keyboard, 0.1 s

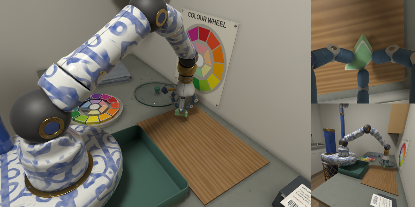R 135 547 762, 0 100 0, 22 0 98, 28, tips 0 -23 132, 19 11 132, -19 11 132. Base. Camera 614, 2 56 83, 100 -3 0

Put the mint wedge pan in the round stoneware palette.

> a9 r4 w1 e1 x15
